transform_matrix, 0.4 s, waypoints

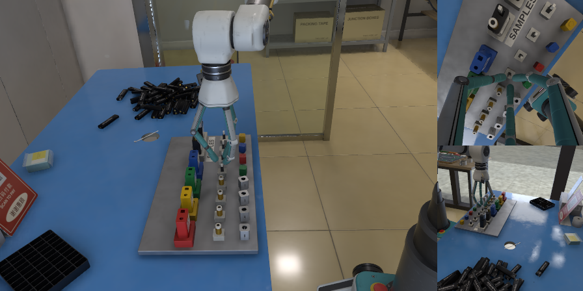R 493 -88 65, 0 1 -100, -99 -16 0, 14, tips 0 -16 199, 10 6 198, -11 7 198. Base. Camera 338 584 538, 20 -82 -54, -98 -20 -6
matrix: 0.155 -0.988 0.000 0.493 -0.988 -0.155 0.006 -0.088 -0.006 -0.001 -1.000 0.065; gripper: 0.014; thumb: 0.000 -0.016 0.199; index: 0.010 0.006 0.198; middle: -0.011 0.007 0.198
base: 0.000 0.000 0.000

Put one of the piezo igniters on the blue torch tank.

matrix: 0.181 -0.984 -0.002 0.494 -0.983 -0.181 0.006 -0.088 -0.006 0.001 -1.000 0.057; gripper: 0.018; thumb: 0.000 -0.016 0.200; index: 0.014 0.008 0.199; middle: -0.013 0.008 0.199
